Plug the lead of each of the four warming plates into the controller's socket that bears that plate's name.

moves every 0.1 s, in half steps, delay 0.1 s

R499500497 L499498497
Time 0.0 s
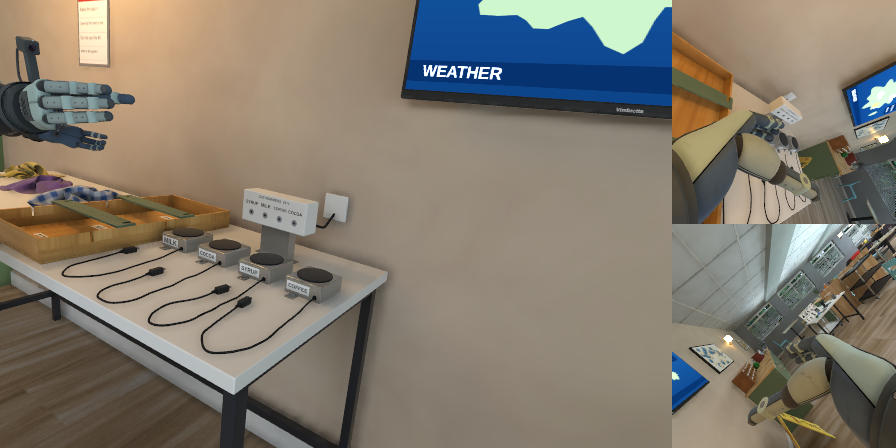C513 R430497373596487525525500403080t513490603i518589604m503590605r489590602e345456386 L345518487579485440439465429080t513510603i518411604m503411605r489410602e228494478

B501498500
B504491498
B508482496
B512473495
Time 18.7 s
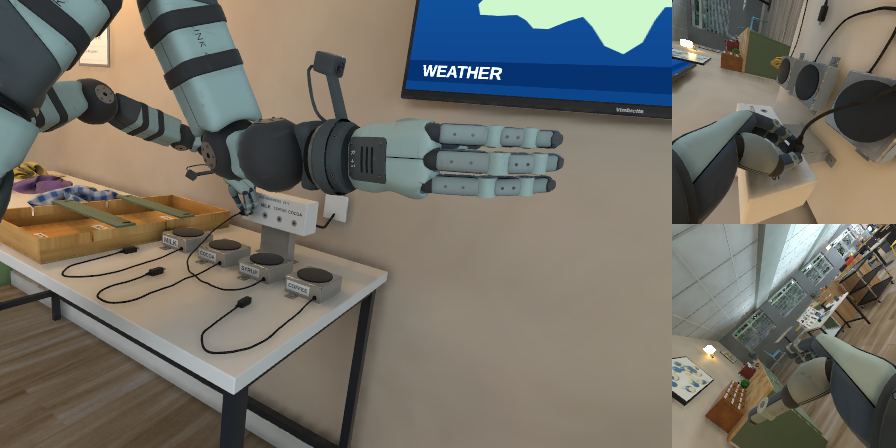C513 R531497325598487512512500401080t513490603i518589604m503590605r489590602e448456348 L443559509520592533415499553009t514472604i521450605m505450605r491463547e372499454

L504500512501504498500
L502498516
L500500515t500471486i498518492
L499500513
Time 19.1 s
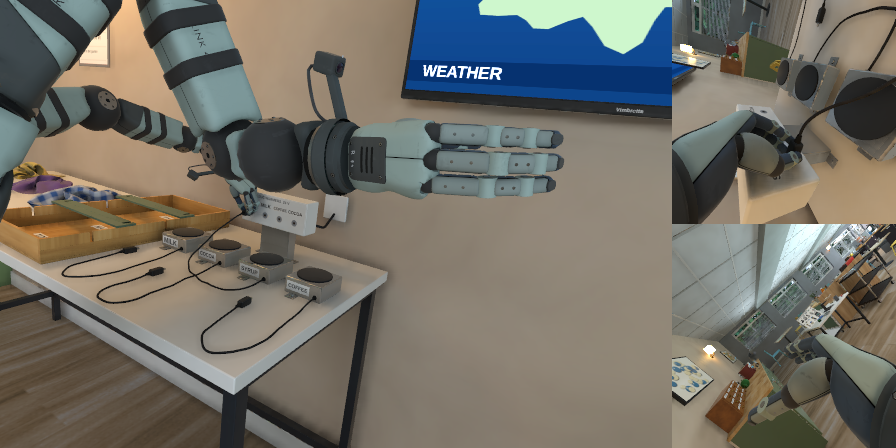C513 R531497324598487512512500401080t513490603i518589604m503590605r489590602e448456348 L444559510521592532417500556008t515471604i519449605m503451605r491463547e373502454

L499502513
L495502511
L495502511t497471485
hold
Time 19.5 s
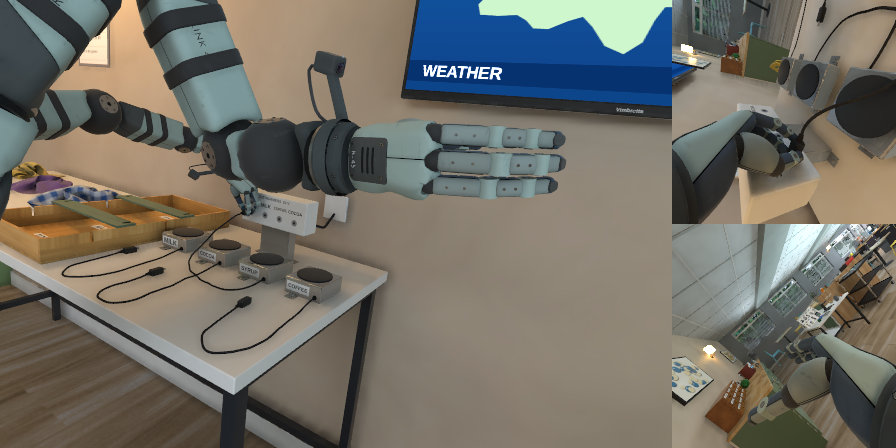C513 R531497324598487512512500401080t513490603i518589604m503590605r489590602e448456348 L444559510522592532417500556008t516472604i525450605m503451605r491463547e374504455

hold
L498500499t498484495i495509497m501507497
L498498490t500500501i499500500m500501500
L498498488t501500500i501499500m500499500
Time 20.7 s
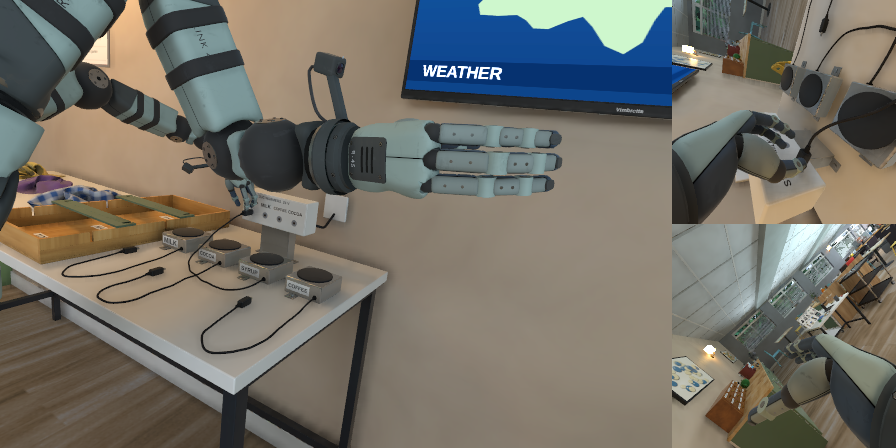C513 R531497325598487512512500401080t513490603i518589604m503590605r489590602e448456348 L441553505522592533417500555030t514482604i523439605m503440605r491465551e369491452

L446462421500498500500i497500500r500501504e443412461
L438480414499496502500t499500500i498500500e440422458
L437496411499496502500
L437504413499496502500
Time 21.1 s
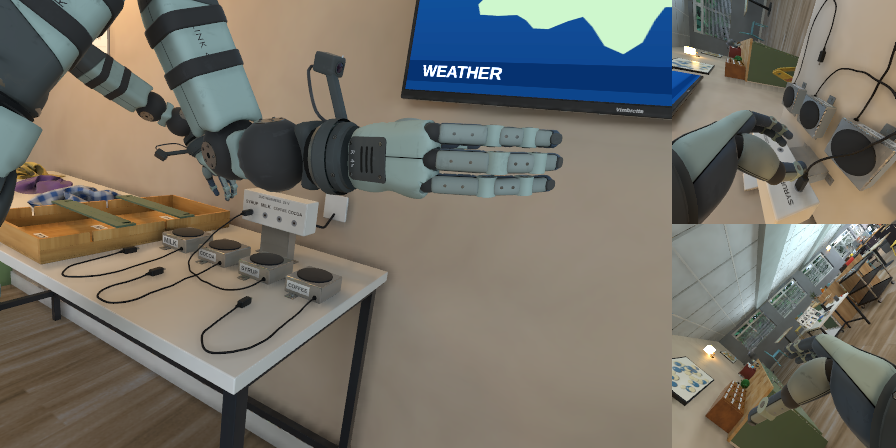C513 R531497325598487512512500401080t513490603i518589604m503590605r489590602e448456348 L428546486521592534415499553033t513484604i520438605m505438605r491466555e354468441

L437508413497496501500
L437512413
L438522416497498501500
L444540422499496502500
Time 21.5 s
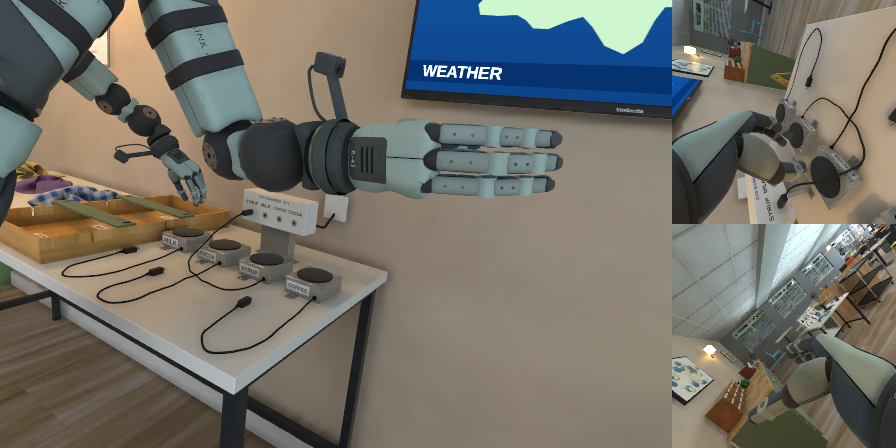C513 R531497325598487512512500401080t513490603i518589604m503590605r489590602e448456348 L416548470520592534414500551033t513484604i520438605m505438605r491466555e345461433

L452560432499496502500
L460578444
L469586459497498501500
L476582468e502544548
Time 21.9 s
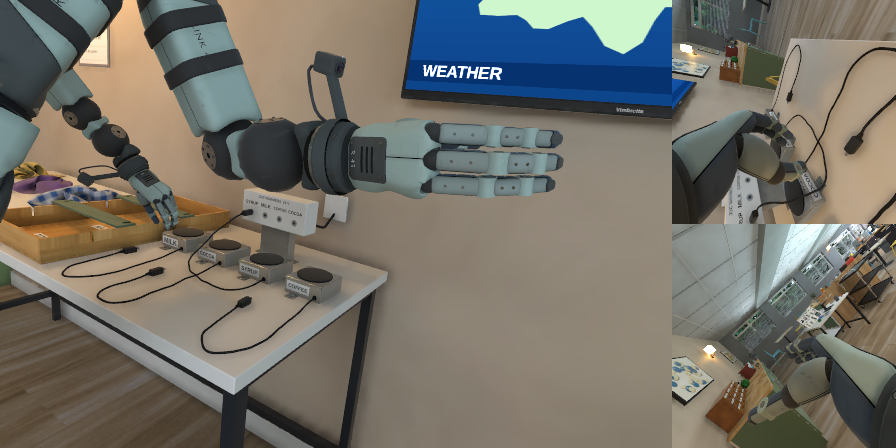C513 R531497325598487512512500401080t513490603i518589604m503590605r489590602e448456348 L406565456518592534412499548033t513484604i520438605m505438605r491466555e341462434

L481572473500498500500
L484550480
L489532485500498500500
L497514492
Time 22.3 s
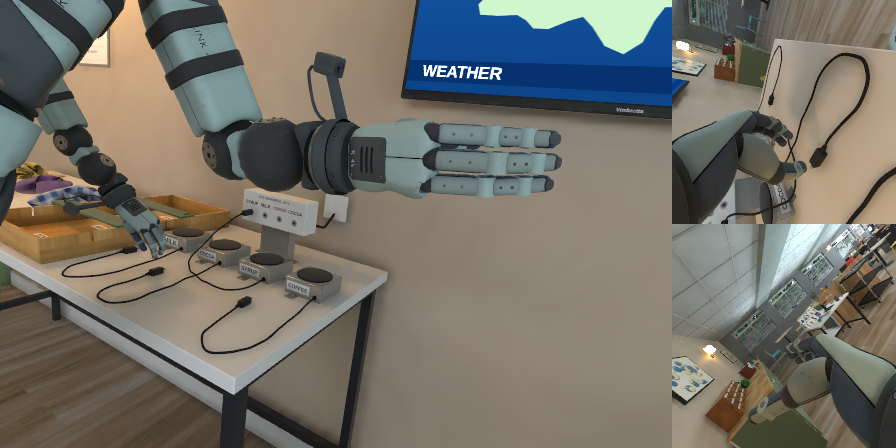C513 R531497325598487512512500401080t513490603i518589604m503590605r489590602e448456348 L402576452518592534412499547033t513484604i520438605m505438605r491466555e341469441

L500504496
hold
hold
L503508503t500497500i500504500m500504500
L504520510500502500500t500496500i500502500m500502500
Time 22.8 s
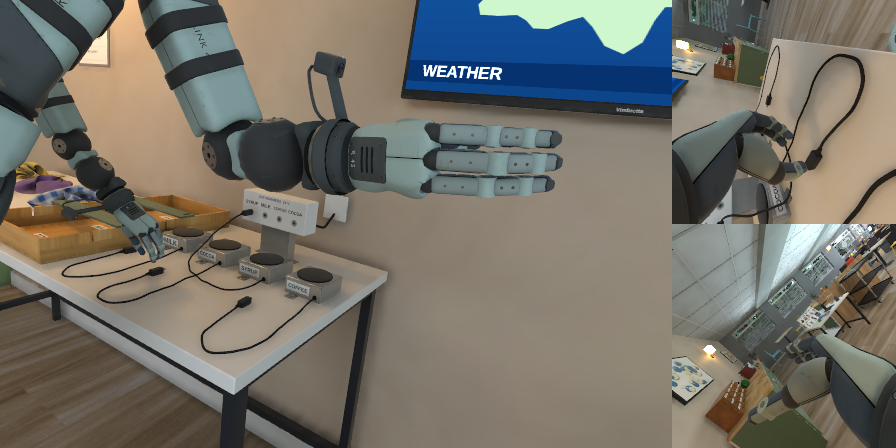C513 R531497325598487512512500401080t513490603i518589604m503590605r489590602e448456348 L402577452517593534412500547033t513484604i520438605m505438605r491466555e341471442

L506530516t501486497i499507498m500506498r500500499
L506536516t500498500i500502500m500502500r500500501
L504534510498500499500t500496500i500503500m500503500r501500500
L502528505t501489497i499507499m500507498r500499498
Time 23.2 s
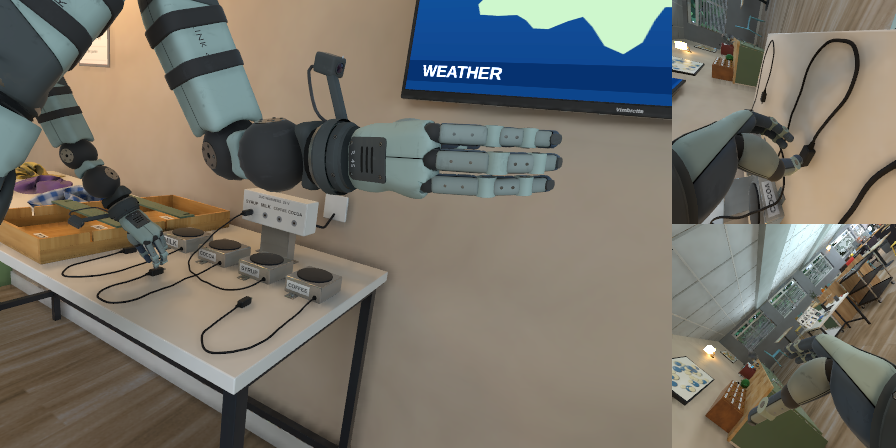C513 R531497325598487512512500401080t513490603i518589604m503590605r489590602e448456348 L404584455518593533412499548019t513475603i520444605m505443604r491466555e344476446

L502518501t500503500i500499500m500499500r500499500
L501512498t499506501m500497501r500500501
L499508497t499509502m500495502
Lt500504501m500498501
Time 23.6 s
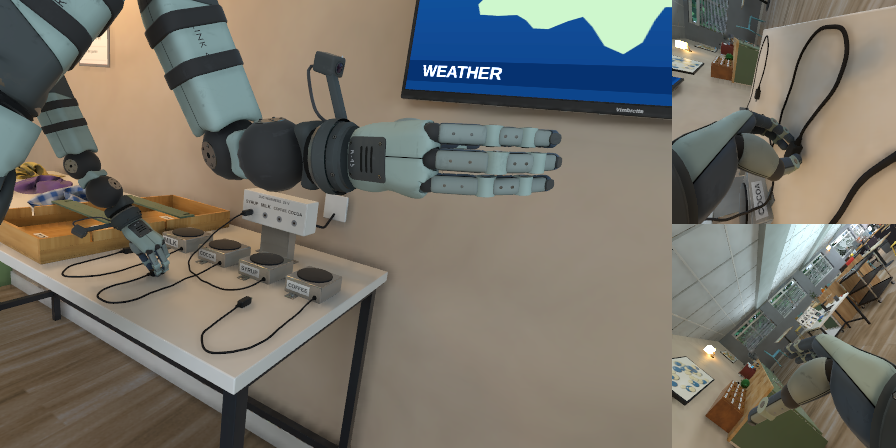C513 R531497325598487512512500401080t513490603i518589604m503590605r489590602e448456348 L404588456518593532412500548019t513476604i519444605m505444605r492466555e345481449

Lt500501500i501497501
hold
Lt500497500i501498501m500502500
L498500499t500495500i500502501m500506500
Li500503501
Lt500496500i500504500m500506499
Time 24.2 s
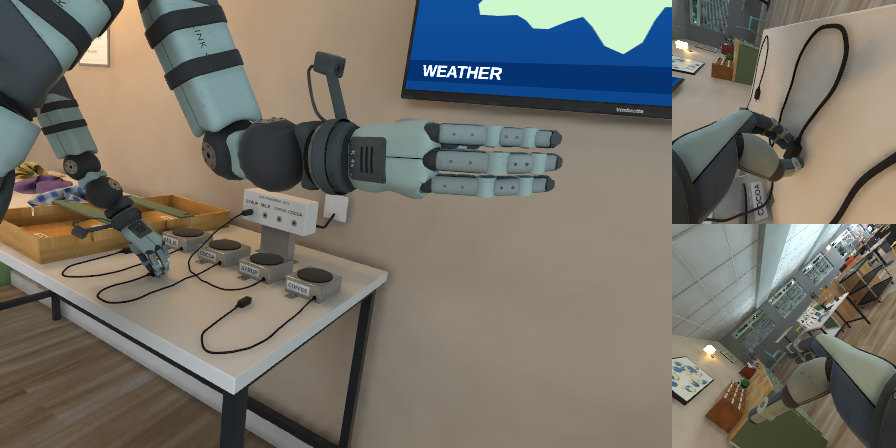C513 R531497325598487512512500401080t513490603i518589604m503590605r489590602e448456348 L404588456518593532412501548020t513477604i520445605m505444606r492466555e345481449

Lt500496500i500506500m500506500
Lt500496500i500506500m500505500
Lt500501500i500506500m500500499
Lt500495498i500503498m500503498
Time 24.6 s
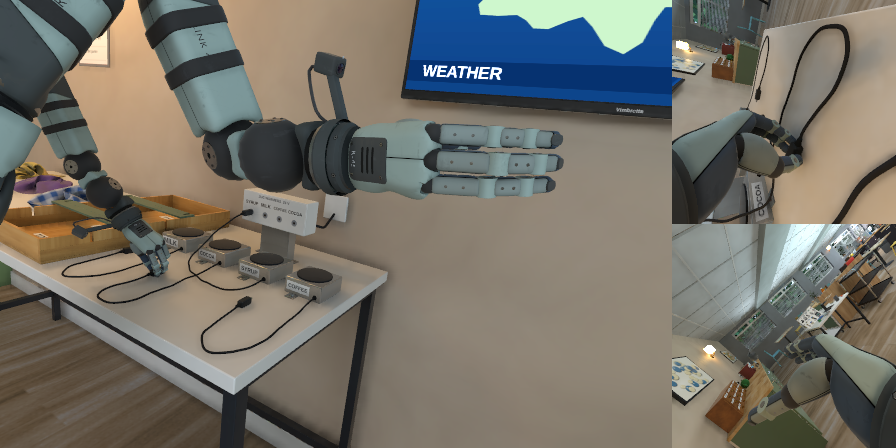C513 R531497325598487512512500401080t513490603i518589604m503590605r489590602e448456348 L405588455519593532412501548012t513474605i520449606m505450606r492466555e345481449

Lt501485495i499507497m500508496r500500498
Lt503475490i498510495m499512495
L498498499t503474489i498512495m499512494r500500497
L500486500
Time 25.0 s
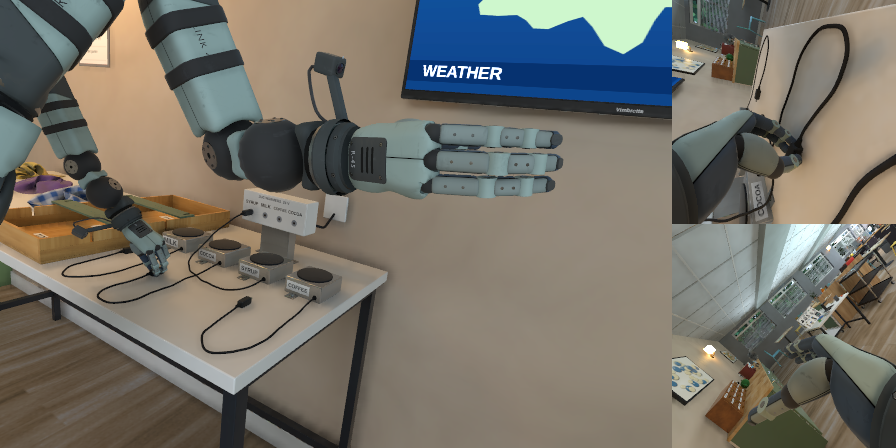C513 R531497325598487512512500401080t513490603i518589604m503590605r489590602e448456348 L404588456518593532412501548009t513473604i519450605m505451605r492466554e345481449

L506468500t502479492i499510497m500510496r500500498
L512444503t502483494i499508497m500509496r500500498
L516424502502502501500r500500498
L520408504r500500498
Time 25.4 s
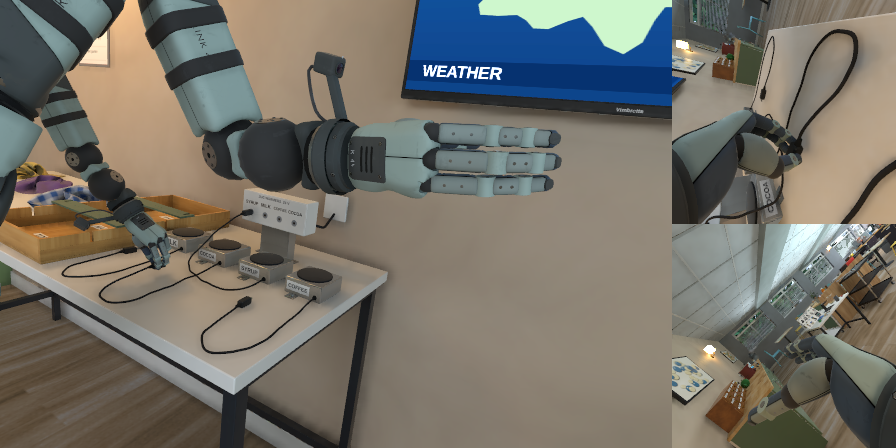C513 R531497325598487512512500401080t513490603i518589604m503590605r489590602e448456348 L406582457518593532412500548009t513473604i520450605m506450605r492466551e344475446

L526402506r500500498
L537404511
L550414514r500499498
L570432518500502500500
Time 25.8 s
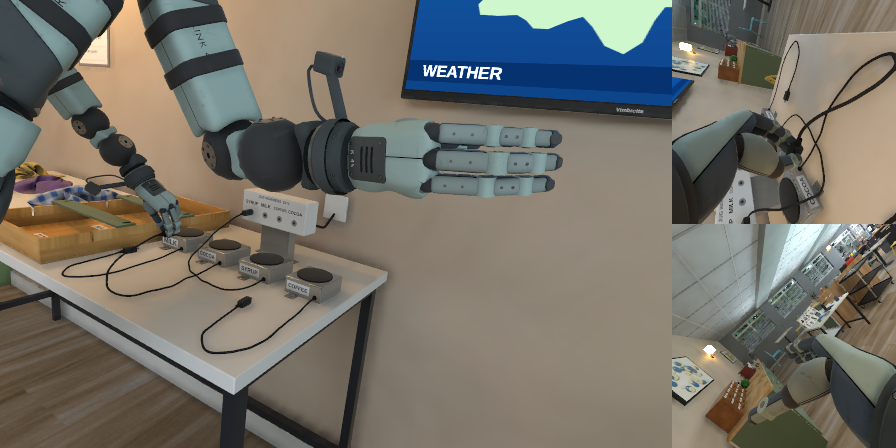C513 R531497325598487512512500401080t513490603i518589604m503590605r489590602e448456348 L411562459518593533413500548010t513473604i520450605m506451605r492466549e344463435

L587452521
L595474522t502481493i498509497r500499499
L597488523500502500500
L599494522t502479492i498510496m498511495
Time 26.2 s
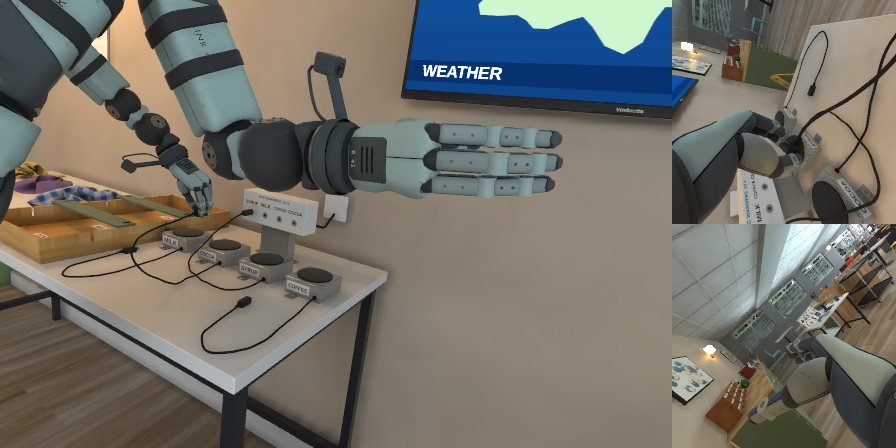C513 R531497325598487512512500401080t513490603i518589604m503590605r489590602e448456348 L429551464518593533413499549009t513473604i520450605m506451605r492465547e354461433

L598496524t502476490i498511495m498512494
L600498526t503475490i498512495r500499500
L596502529
L590512540
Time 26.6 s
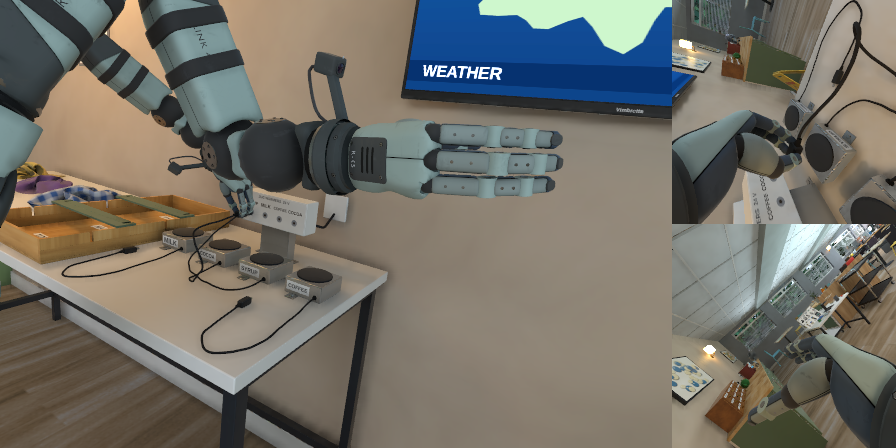C513 R531497325598487512512500401080t513490603i518589604m503590605r489590602e448456348 L451551470518593532413499550009t513473604i520450605m504451605r492464547e371468437

L581520549
L564526550
L546526545
L527520535
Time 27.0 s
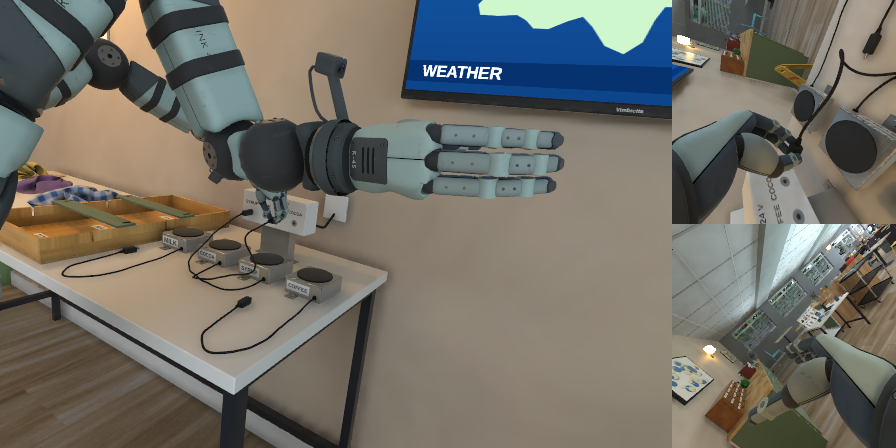C513 R531497325598487512512500401080t513490603i518589604m503590605r489590602e448456348 L469555480518593532414499550009t513472604i520450605m504451605r492463547e385483441

L516514524
L505506513t502479491i498510496m500511495
Lt501483494i498508497m500509496
hold
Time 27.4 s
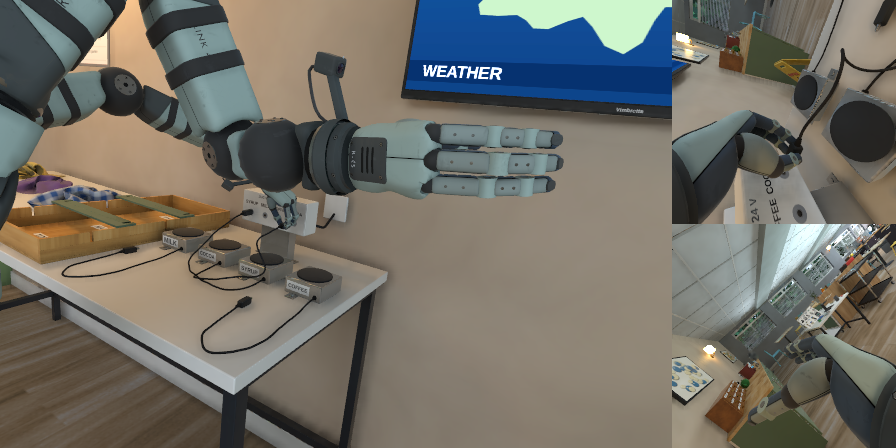C513 R531497325598487512512500401080t513490603i518589604m503590605r489590602e448456348 L473559486518593532414499550009t513473604i520450605m505451605r492463547e389493444

hold
hold
hold
hold
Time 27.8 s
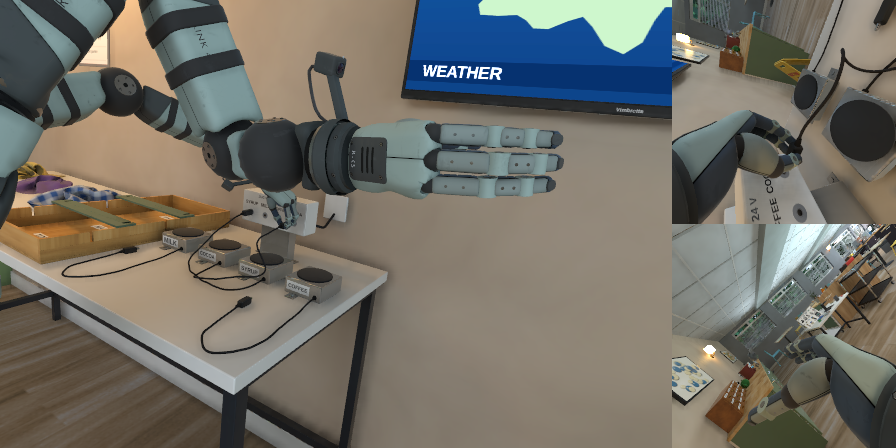C513 R531497325598487512512500401080t513490603i518589604m503590605r489590602e448456348 L473559486518593532414500550010t513473604i520450605m505451605r492463547e389492444

L496496498
hold
hold
hold
L502500501500504500500
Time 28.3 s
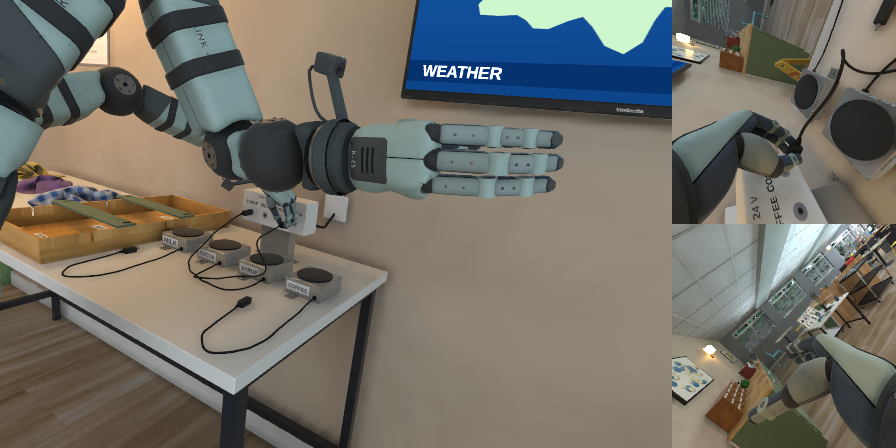C513 R531497325598487512512500401080t513490603i518589604m503590605r489590602e448456348 L473559486518593532414500550010t513473604i520450605m505451605r492463547e389492444

L504500506500506500500
L506500507500506500500
L506498507
L506498507503502499500
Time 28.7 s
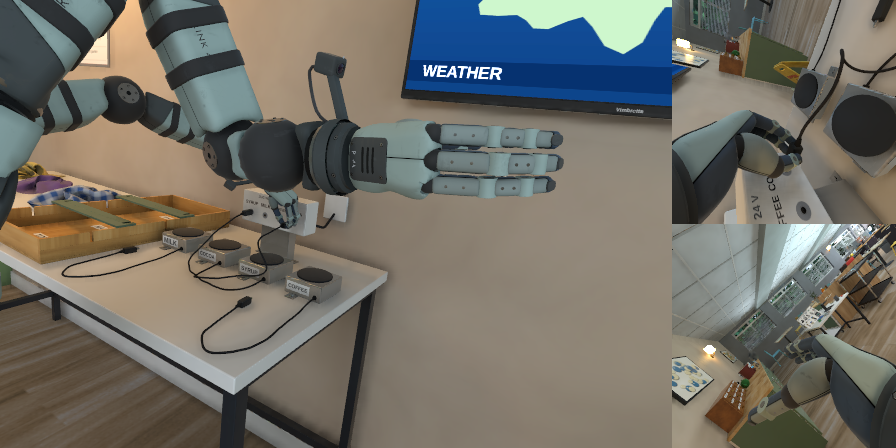C513 R531497325598487512512500401080t513490603i518589604m503590605r489590602e448456348 L474559487520593532415500553010t513473604i520450605m505451605r492463547e390496444

L503498508
L503498508
L505498509
L503498508500502500500t500481493i499509497m500509496
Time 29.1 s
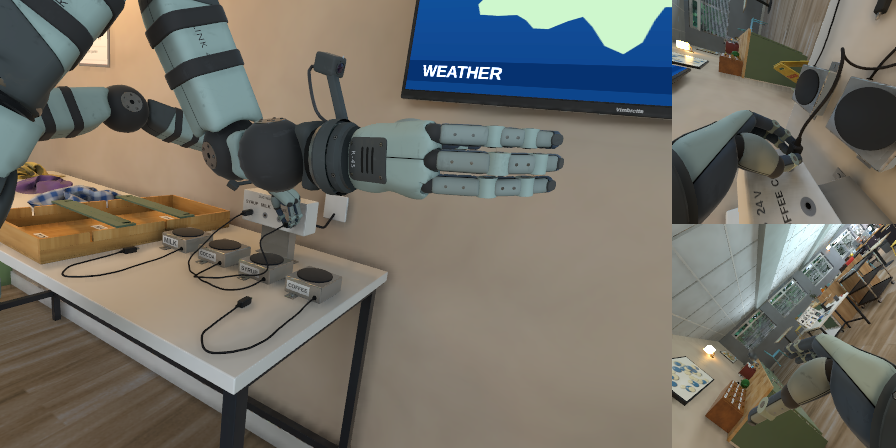C513 R531497325598487512512500401080t513490603i518589604m503590605r489590602e448456348 L476559489520593532416499554009t514473604i520450605m505451605r492463547e392500445

L501498507t500479491i498511496m500510495
L501500507500504500500t500476490i498512496m500511495
L499502508i498513495
L496502509501502498500t498476490i498514495
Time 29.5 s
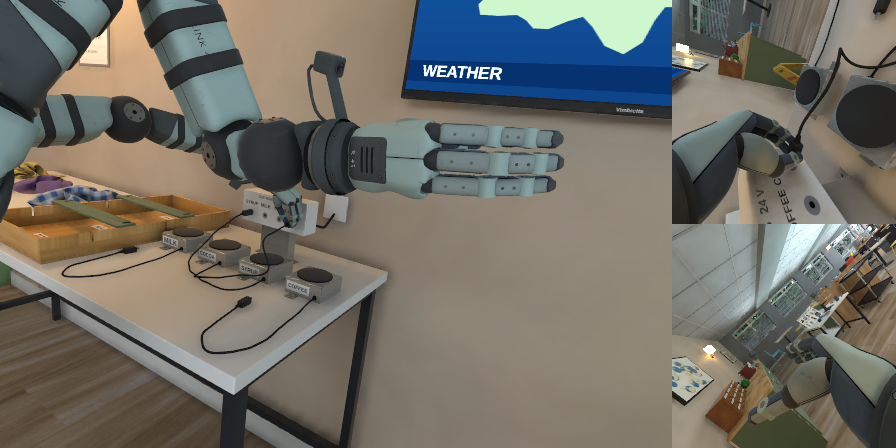C513 R531497324598487512512500401080t513490603i518589604m503590605r489590602e448456348 L476559490520593531417499556009t516472604i520449606m506451605r492463547e394505445

hold
L497500507
hold
hold
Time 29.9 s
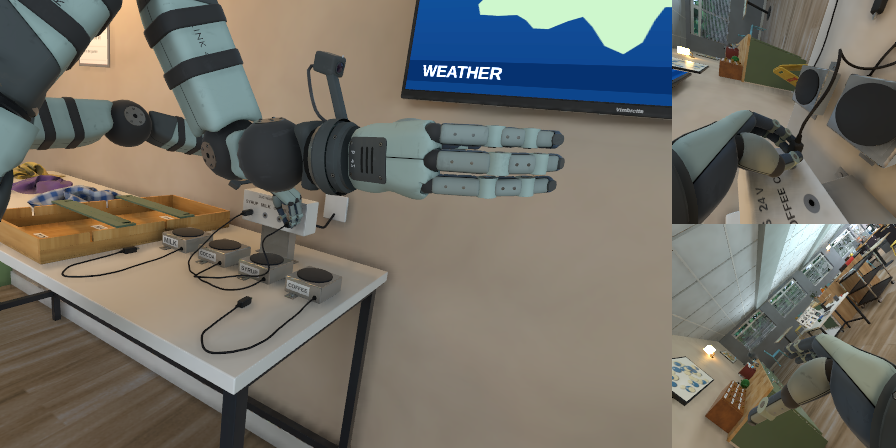C513 R531497324598487512512500401080t513490603i518589604m503590605r489590602e448456348 L476559490521593531418500557009t516471604i521449606m506451606r492463547e394507445

L496502505502500501500t497474488i496516493m498513493
L494502504502502501500t498472486i496517492m498514492
L497500507501504498500i496518492m499515492
L498500516501504498500
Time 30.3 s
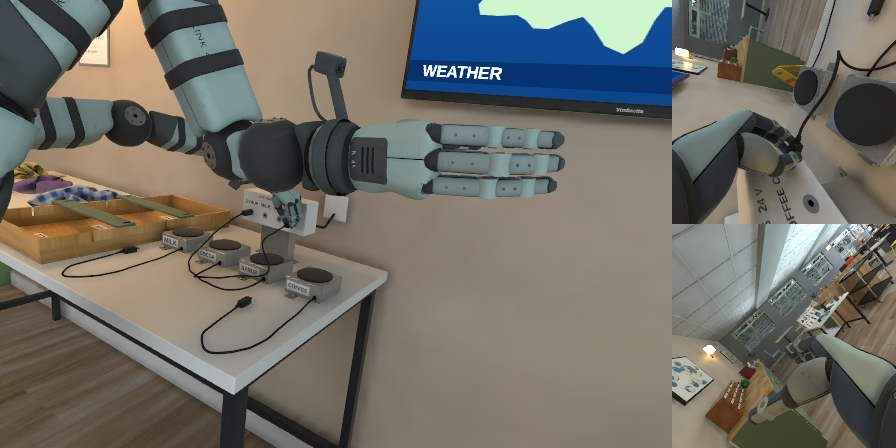C513 R531497324598487512512500401080t513490603i518589604m503590605r489590602e448456348 L476559490522593530419499559008t515471604i519449605m506451605r492463547e394508445

L500500520t498472486e524558484
L499504519i499517493m496514493e527550483
L495504513e515526489
Re500502500 Lt501472486m496515492e502508494
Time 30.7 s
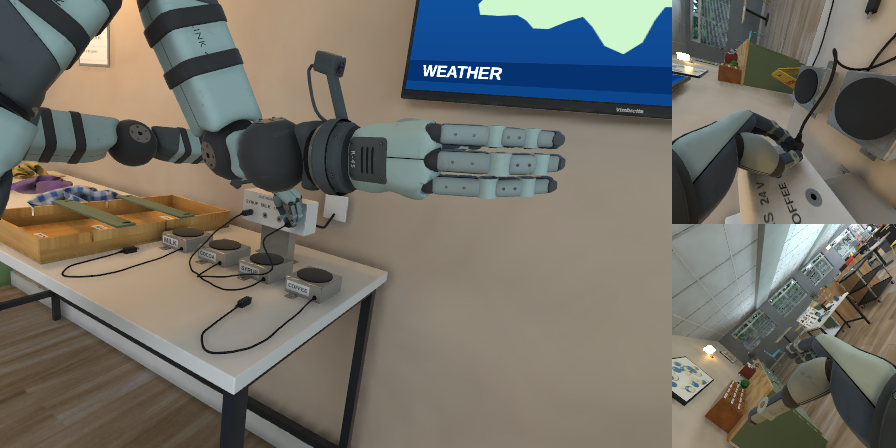C513 R531497324598487512512501401080t513490603i518589604m503590605r489590602e448456348 L477559492522593530420500560008t516471604i519449605m508450605r492463547e398516442

L493504512
L492502514e494494504
Re503498503 L493502512t499473486m502516491e497492503
Le497498503
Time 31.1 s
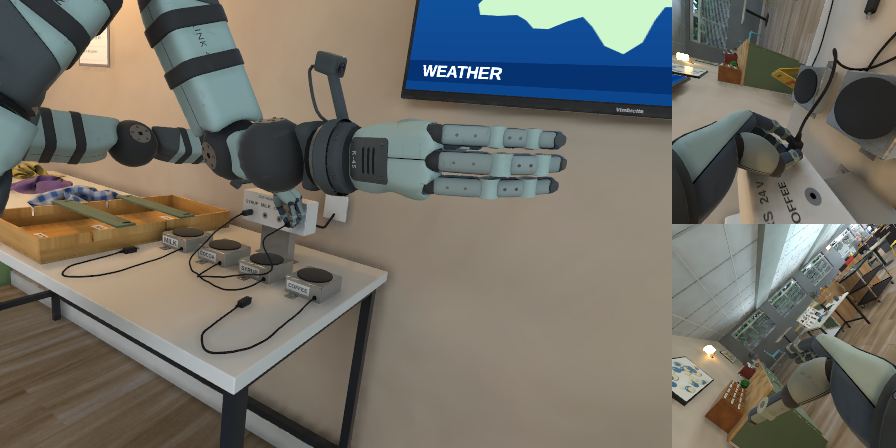C513 R531497324598487512512501401080t513490603i518589604m503590605r489590602e448456348 L476559492522593530420499561008t517470603i520448606m501450605r492463547e399516442

hold
hold
L495500502t497479491i497514495m498512495e486472507
L497498492t499493498i499505499m499504499
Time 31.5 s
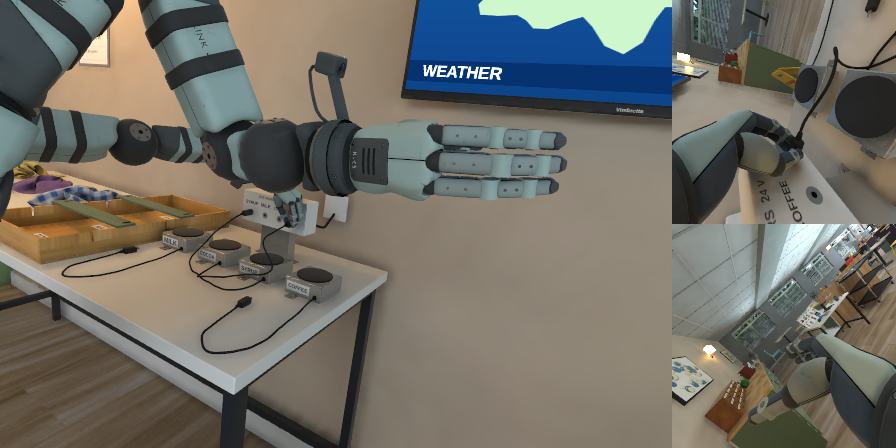C513 R531497324598487512512500401080t513490603i518589604m503590605r489590602e448456348 L477559492522593530420499560008t518470603i520448606m507450605r492463547e397513443

L495498491t500500499i500499500m500499500
L495498491t500500499
Li500499500
L493494491t501500500i500499500m500500499
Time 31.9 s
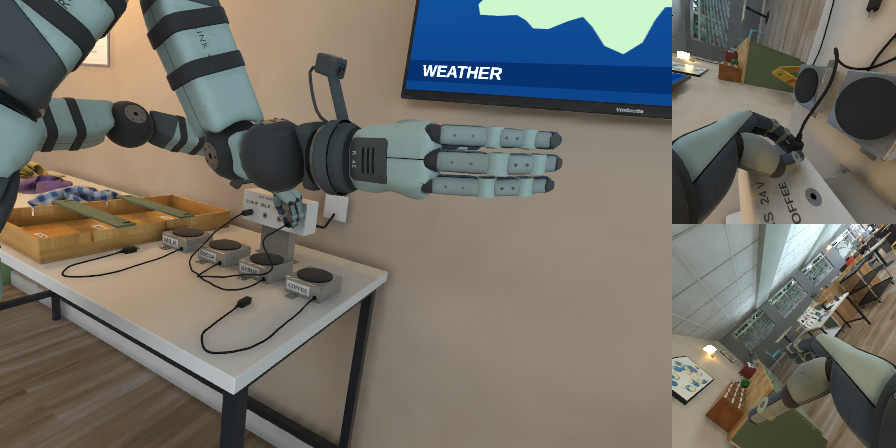C513 R531497325598487512512500401080t513490603i518589604m503590605r489590602e448456348 L476559492522593531420499559012t518473603i520447606m507448606r492463547e394507445

L490486487t501502500i500497500m500497500
L489474480t499506500i500494499m500492499r500501502
L484458470t496511501i500492500m499490500r500502505
L481450453500498500500t495508501i500494500r500502506
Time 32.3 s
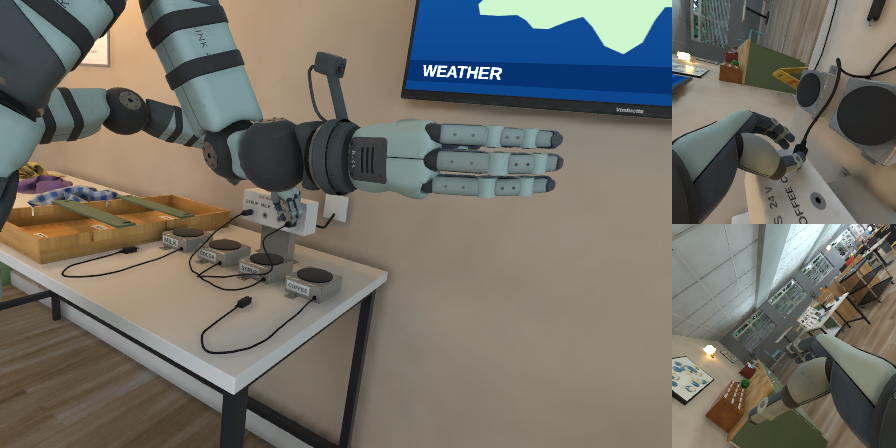C513 R531497325598487512512500401080t513490603i518589604m503590605r489590602e448456348 L475554488522593531420499559024t517478604i520441605m506441605r492465549e389497445

L476450432500496500500r500501505
L473462415500494500500r500501504
L472478402500494500500t499501500
L473494398500492500500
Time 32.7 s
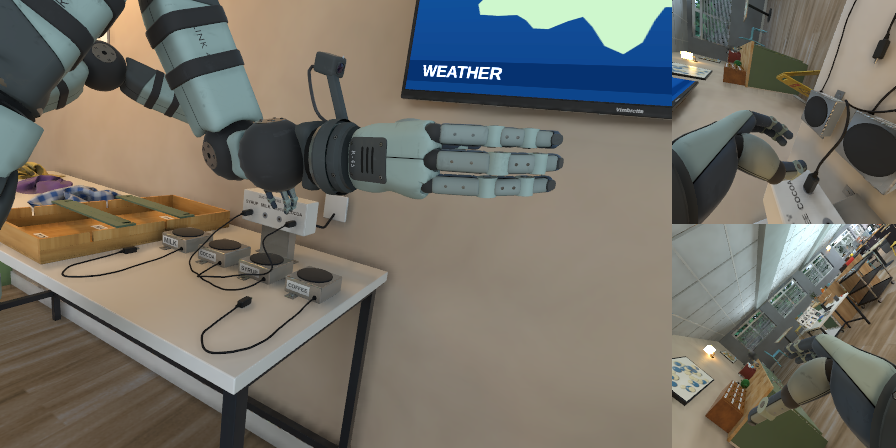C513 R531497325598487512512500401080t513490603i518589604m503590605r489590602e448456348 L470546474521592532417500556032t514483604i520438606m506438605r492466555e382481442

L478504398500490500500t499500500
L477508399500490500500
L477514399500492500500
L478524402500492500500e496478479
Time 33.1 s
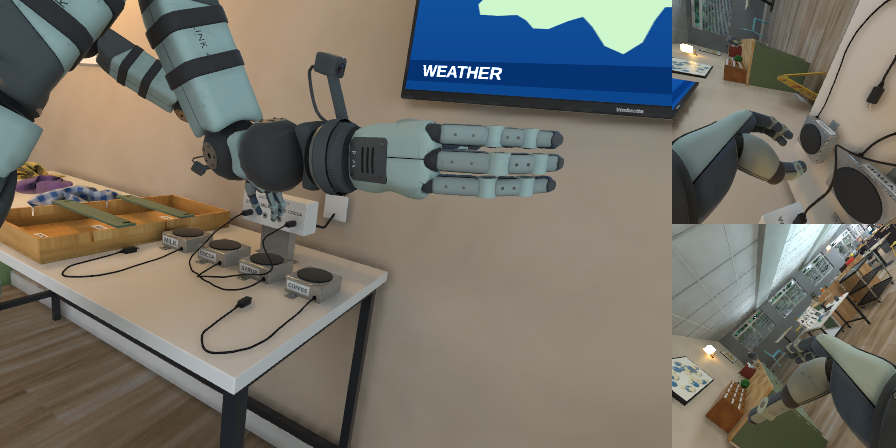C513 R531497325598487512512500401080t513490603i518589604m503590605r489590602e448456348 L466547453519592534414500550033t513483604i520438606m506438605r492466555e376469436

L479544411500492500500
L481562427500492500500
L485578442500494500500
L491586455500494500500
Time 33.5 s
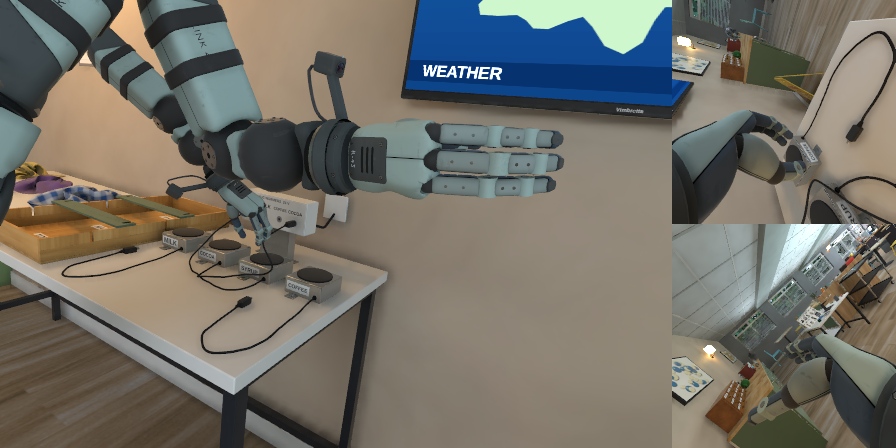C513 R531497325598487512512500401080t513490603i518589604m503590605r489590602e448456348 L461560434517592536410500544033t513483604i520438606m506438605r492466555e379467432

L493578465
L493568471501498498500
L494550478501498498500
L495532487500498500500
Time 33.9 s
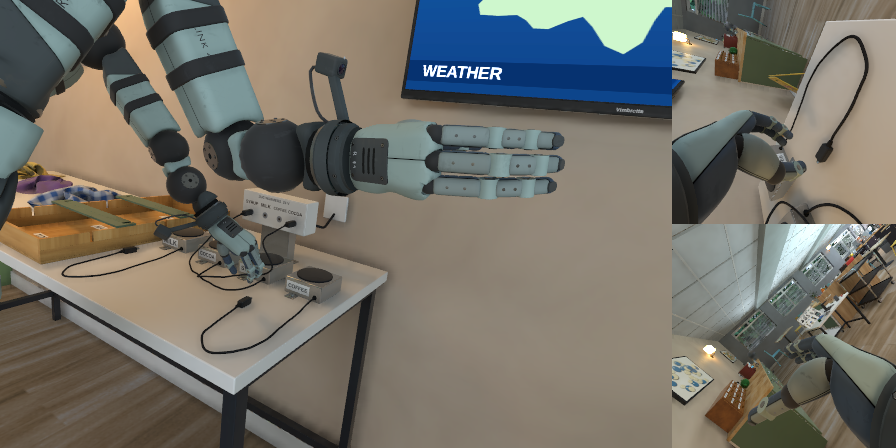C513 R531497325598487512512500401080t513490603i518589604m503590605r489590602e448456348 L461574428517592536409500542033t513483604i520438606m506438605r492466555e387473433

L496514494
L497504497
hold
hold
L500508504t500498500i500503500m500502500
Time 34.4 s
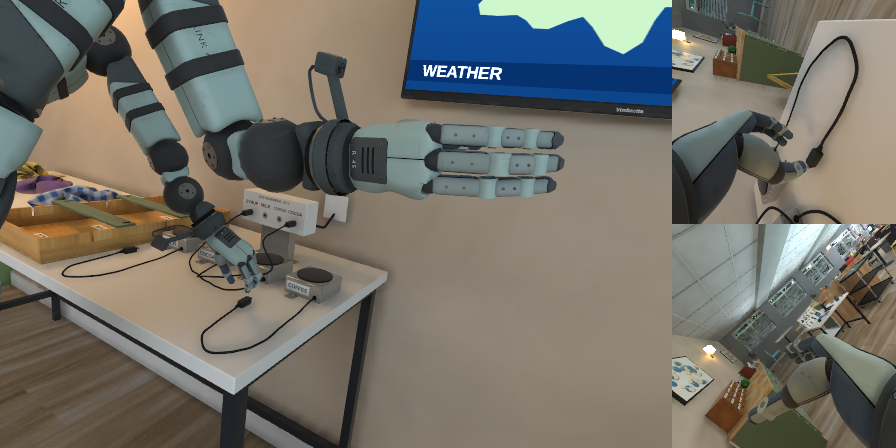C513 R531497325598487512512500401080t513490603i518589604m503590605r489590602e448456348 L460577427517592536409500542033t513483604i520438606m506438605r492466555e389475433

L502520512500502500500i499502500
L505530515t500492499i499505499m499504499r500500499
L505536515501502498500t500499500i500503500m500501500r500500501
L502534510t500499500i500502500m500501500r500500501
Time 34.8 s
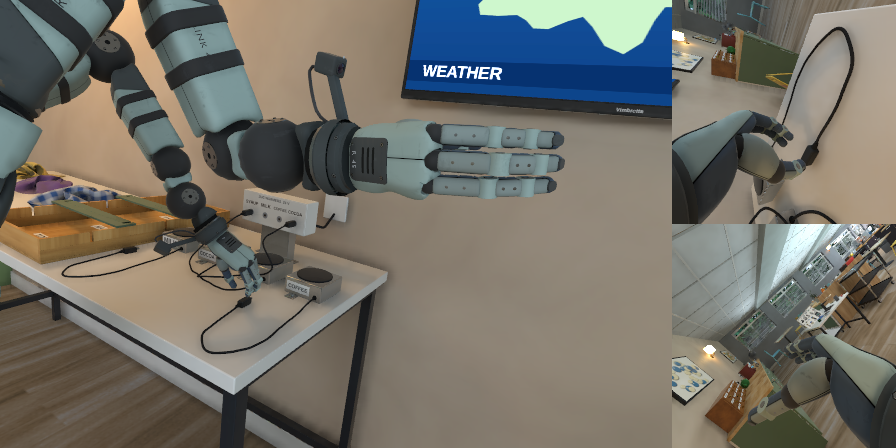C513 R531497325598487512512500401080t513490603i518589604m503590605r489590602e448456348 L461581429517592536409500543027t513480604i520441605m505440605r492466555e391479435

L500528504t501489497i499506498m500506498r500500499
L499520502t500500501i500500499m500501500r500499500
L500512500t500496500i500502500m500502500r500500499
L500504500t499505501i501497501m500498501r500500501
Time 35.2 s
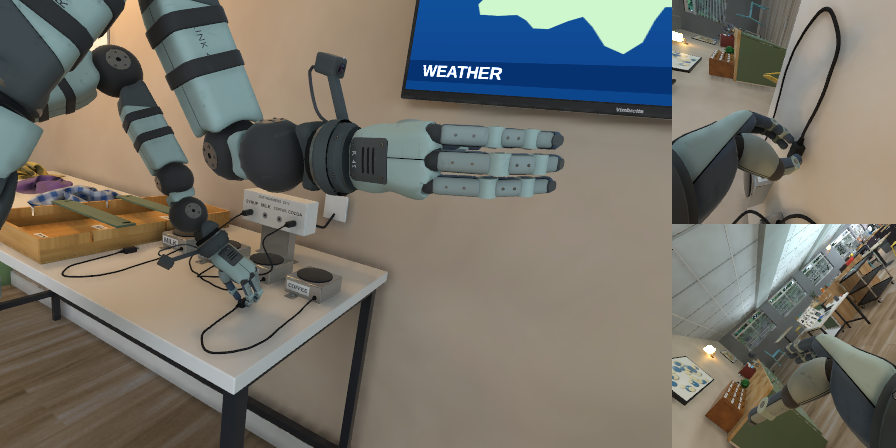C513 R531497325598487512512500401080t513490603i518589604m503590605r489590602e448456348 L461588430517592536410500543016t513474603i519446604m505444604r492466555e393484437

hold
hold
hold
Lt500498500i500500501m500501500
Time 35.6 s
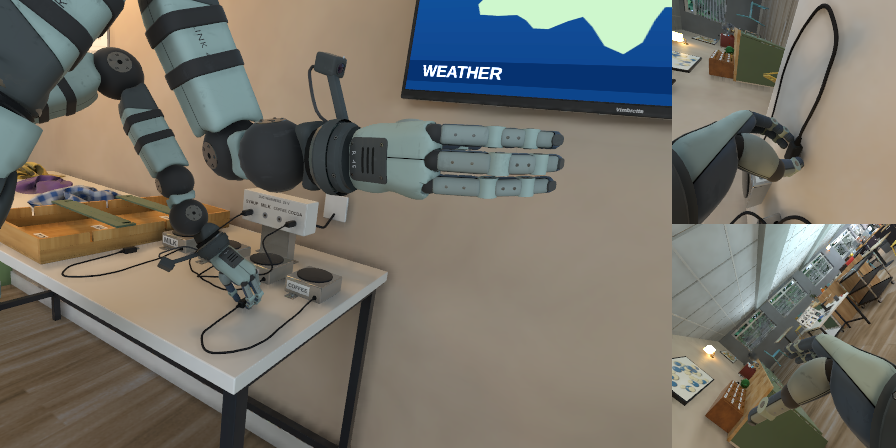C513 R531497325598487512512500401080t513490603i518589604m503590605r489590602e448456348 L462588430518591536410500543023t512479604i520444605m505442605r492466556e393485437

Lt500495500i500503500m500504500
Li500504500
Lt500496500i500505500m500504500
Lt500496500i500504500m500504500
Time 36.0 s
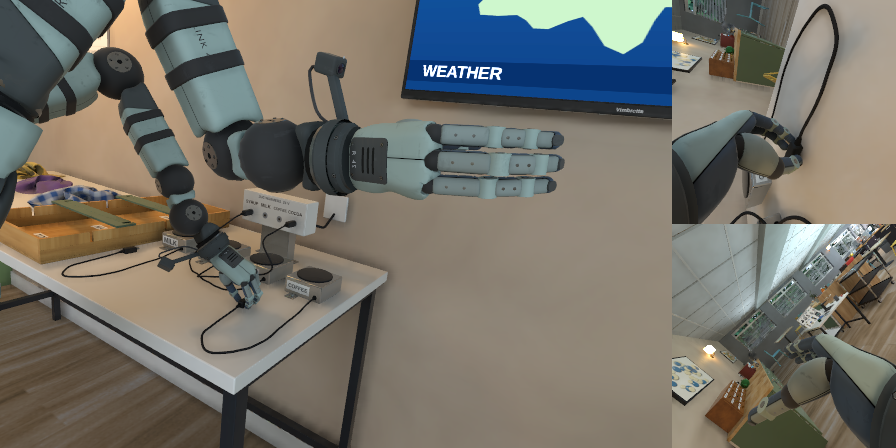C513 R531497325598487512512500401080t513490603i518589604m503590605r489590602e448456348 L462588430518591536410500543015t512474604i520447605m505446605r492466556e393485437

Li500505500m500504500
Lt500501500i500501500m500505500
Lt501494498i499503499m500502499r500500499
Lt502484494i499507497m500505497r500500498
